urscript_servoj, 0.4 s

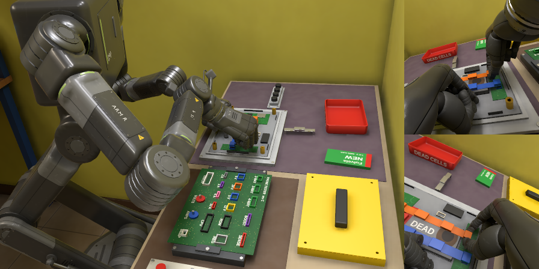R joints 48 36 -79 124 10 -86 103, 401 -62 23, 11 28 -95, 96 -27 3, 0, tips 15 35 124, 16 57 125, 6 44 71, -10 40 63, -21 39 56. L joints -6 14 -38 128 -13 -57 48, 347 0 17, 24 -42 -87, -96 1 -27, 0, tips 21 -44 80, 17 -48 124, 6 -44 74, -10 -40 66, -23 -38 60. Torso joints 270. Base. Camera 362 -992 636, -7 85 -53, 99 2 -10
servoj([0.8388, 0.6282, -1.3713, 2.1719, 0.1793, -1.5010, 1.7982]) # right
rq_move(254) # right
set_thumb([0.015, 0.035, 0.124]) # right
set_index([0.016, 0.057, 0.125]) # right
set_middle([0.006, 0.044, 0.071]) # right
set_ring([-0.010, 0.040, 0.063]) # right
set_little([-0.021, 0.039, 0.056]) # right
servoj([-0.1119, 0.2376, -0.6637, 2.2370, -0.2209, -0.9916, 0.8363]) # left
rq_move(255) # left
set_thumb([0.021, -0.044, 0.080]) # left
set_index([0.017, -0.048, 0.124]) # left
set_middle([0.006, -0.044, 0.074]) # left
set_ring([-0.010, -0.040, 0.066]) # left
set_little([-0.023, -0.038, 0.060]) # left
set_torso([0.270])
set_base([0.000, 0.000, 0.0000])

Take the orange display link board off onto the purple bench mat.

servoj([0.8653, 0.6333, -1.3803, 2.1859, 0.1996, -1.5115, 1.8078]) # right
set_thumb([0.020, 0.067, 0.107]) # right
set_index([0.023, 0.026, 0.108]) # right
set_middle([0.006, 0.044, 0.066]) # right
set_ring([-0.010, 0.040, 0.058]) # right
set_little([-0.021, 0.039, 0.054]) # right
servoj([-0.1105, 0.2365, -0.6634, 2.2046, -0.2201, -0.9852, 0.8373]) # left
set_index([0.014, -0.063, 0.127]) # left
set_little([-0.022, -0.038, 0.061]) # left
set_torso([0.269])
set_base([0.000, 0.000, 0.0001])
